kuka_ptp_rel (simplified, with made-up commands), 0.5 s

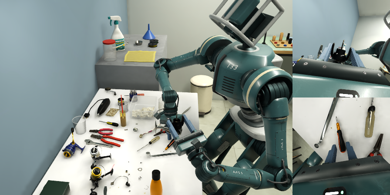R joints 62 37 -90 119 -115 68 46, 333 -38 781, 0 32 -95, 60 -76 -26, 30. L joints -1 27 7 111 -41 65 -73, 397 181 1038, 22 -87 45, -98 -21 8, 56. Torso joints 353. Base. Camera 691 967 1609, -19 -85 -49, -97 23 -2

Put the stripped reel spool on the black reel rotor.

R: PTP_REL {A1 -0.76, A2 -0.22, A3 -0.44, A4 -0.80, A5 -0.84, A6 -0.69, A7 -0.32}
L: GRIP(46.4)
